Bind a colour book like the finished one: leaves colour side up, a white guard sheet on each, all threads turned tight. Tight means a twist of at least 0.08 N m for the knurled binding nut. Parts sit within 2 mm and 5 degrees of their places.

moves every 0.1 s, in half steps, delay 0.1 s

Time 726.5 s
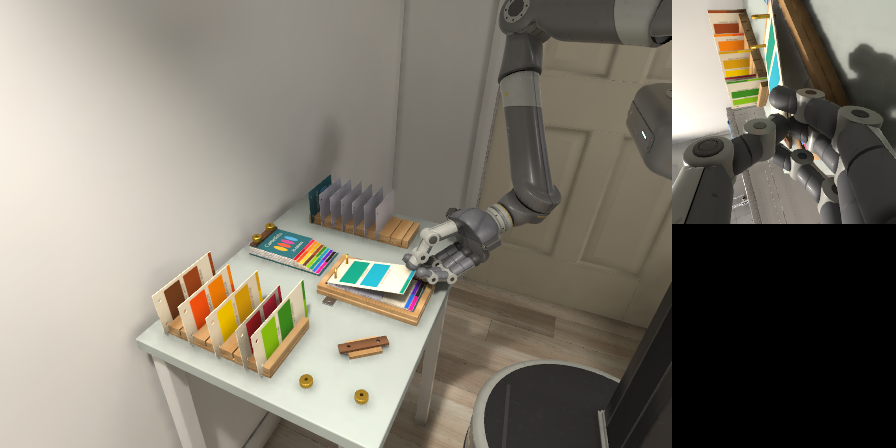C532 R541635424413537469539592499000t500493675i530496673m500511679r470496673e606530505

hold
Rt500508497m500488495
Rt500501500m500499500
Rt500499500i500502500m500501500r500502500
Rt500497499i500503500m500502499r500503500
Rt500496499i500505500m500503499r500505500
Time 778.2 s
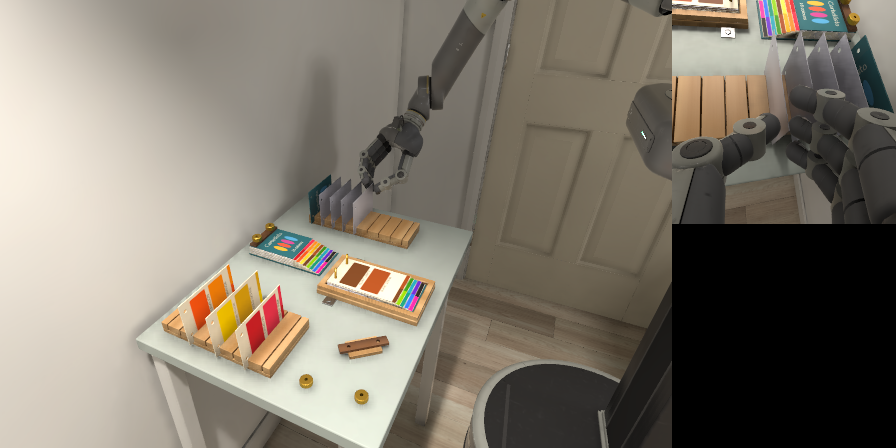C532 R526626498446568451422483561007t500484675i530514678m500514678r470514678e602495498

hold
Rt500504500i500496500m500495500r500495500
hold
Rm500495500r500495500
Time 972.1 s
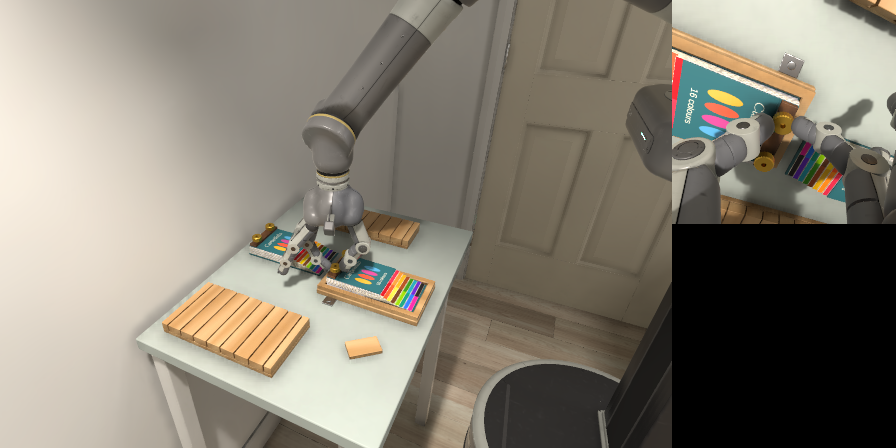C532 R499633426500600500406500534015t500479675i530598675m500517678r470598675e564491408

R500500502500610502500
R502500502500610500500
R502500500500612500500t500508497r500498501
R502500500500612500500e505524447
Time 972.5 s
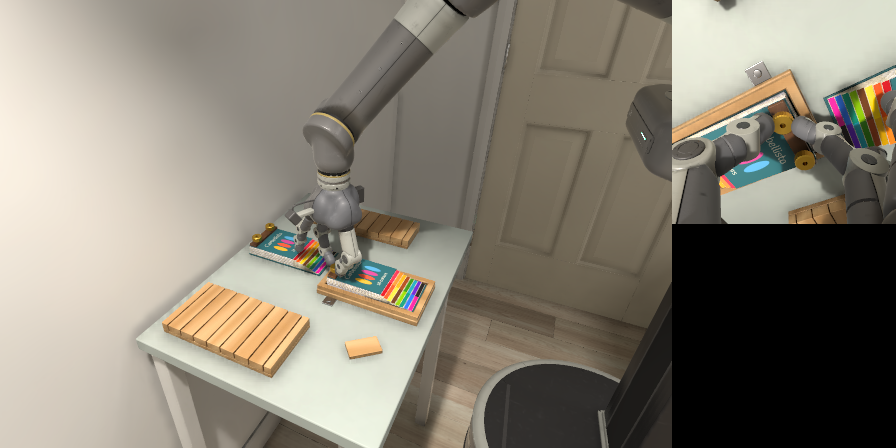C532 R500633426500600500465500594015t500479675i530595676m500517678r470596675e564495399

R502500500502610500500
R502500500502610500500
R502500500500610500500
R502500500500612500500
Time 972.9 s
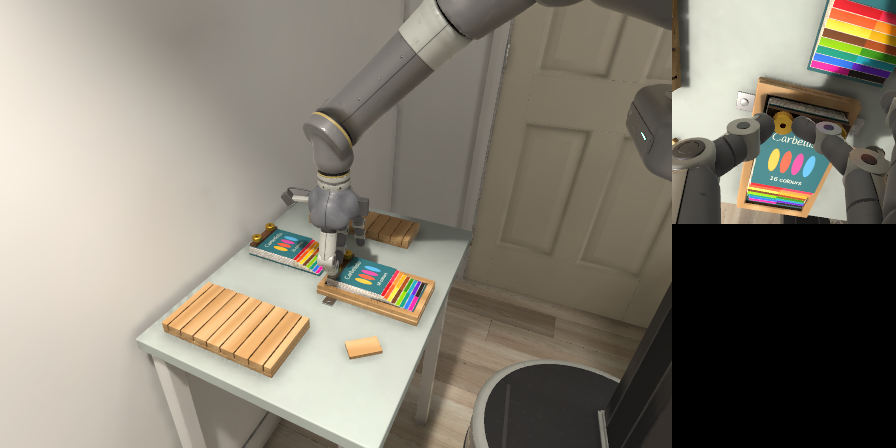C532 R500633426500600500539500592015t500479675i530595676m500517678r470594676e565499391

R500500500502612500500
R500500500502608500500
R500500498500606502500
R500500498500606502500
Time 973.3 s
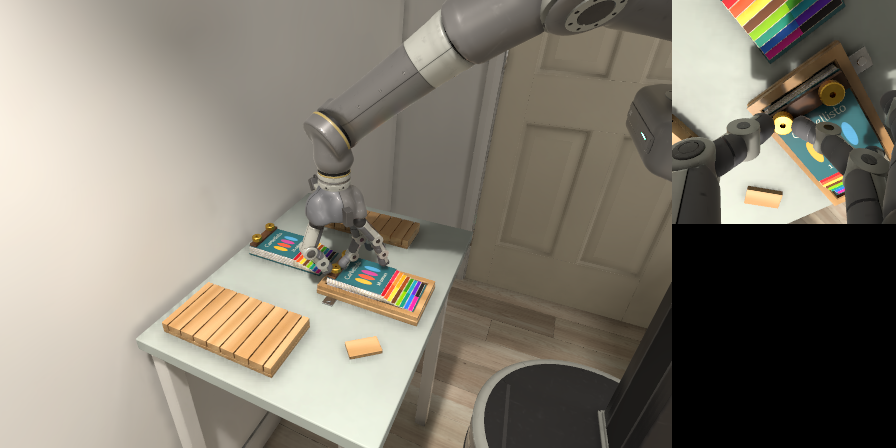C532 R500633426500600500598500521015t500479675i530595676m500517678r470594676e567508381

R500498500500606500500
R500500500500604500500e509542469
R500500498500602500500
R498502496500574500500t500505499m500487495
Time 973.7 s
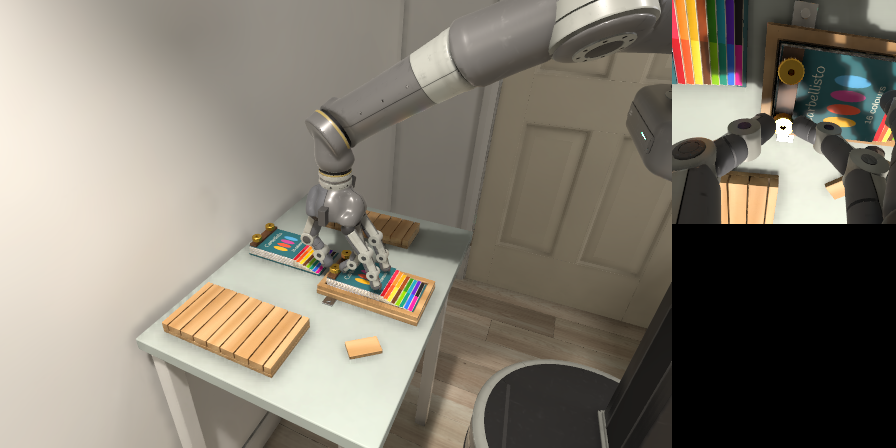C532 R500633426500600500583500444013t500481674i530595676m500517678r470594676e569516374

R498504498500532500500t500503500i500501499m500491497r500501499
Rt500502500i500506497m500495498r500506497
Ri500509495r500510495
Ri500510495r500510495
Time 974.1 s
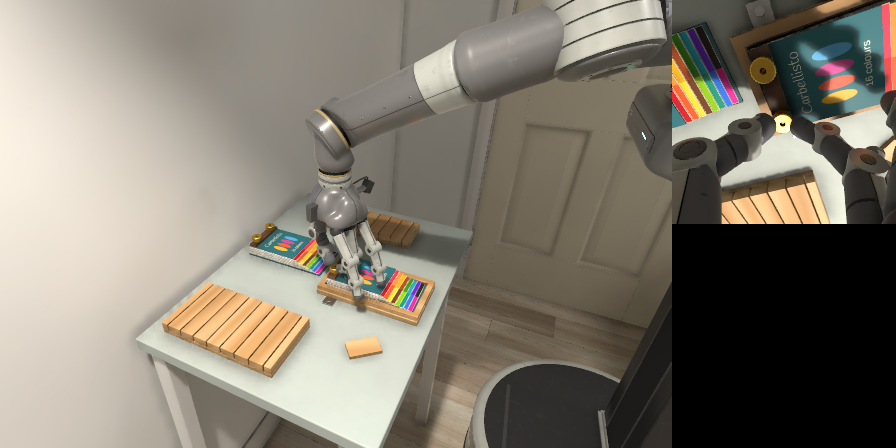C532 R500633426500600500567500426013t500480675i530598675m500516677r470597675e570517373

R500502502t500501500i500501499m500497500r500501499
R500498502t500499500i500494503m500499500r500493503
R500498500500476500500t500498500m500501500
R500498500500442500500t500497500m500502500
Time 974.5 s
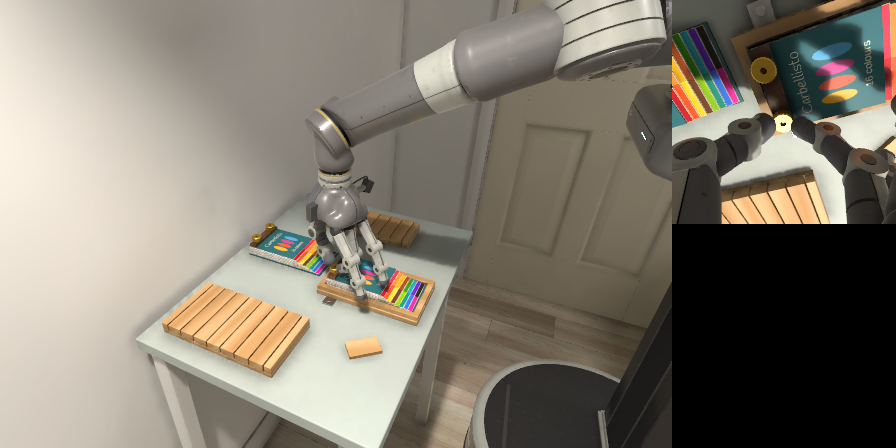C532 R500632426500600500567500426014t500480675i530601673m500517678r470601673e570517373

R500498502500422500500t500497500m500503500
R500500502500416500500
R500504500500438500500i500504498m500503500r500505498
R500512500500474500500t500499500i500514493m500503500r500515492
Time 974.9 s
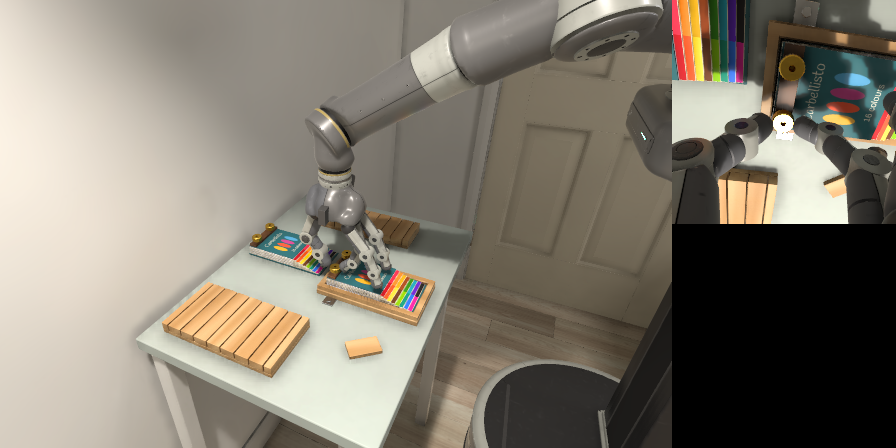C532 R500632426500600500597500476020t500477675i530597675m500520678r470596675e568510378

R500512500t500499500i500520488r500520489
Ri500518489r500519488
R502502500i500511491
Rt500499500i500508494m500501500r500507494
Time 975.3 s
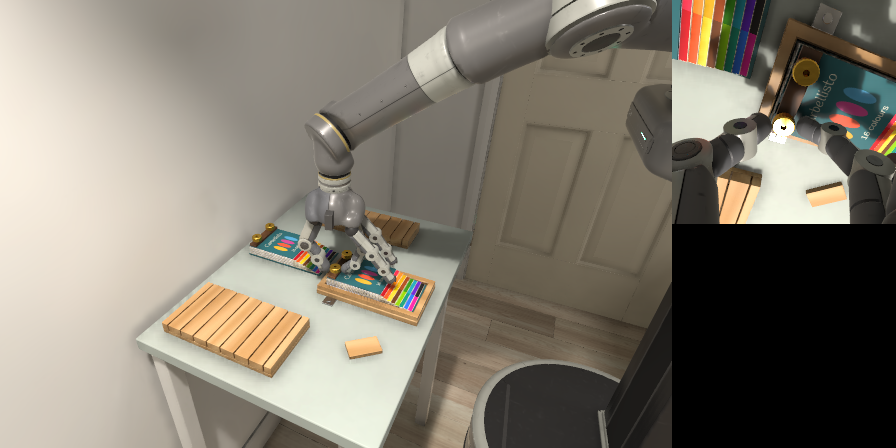C532 R500634426500600500598500482023t500476675i530617664m500522678r470617663e568511378

Ri500505495
Rr500503497
Rt500504500i500502498m500496500r500503497
hold
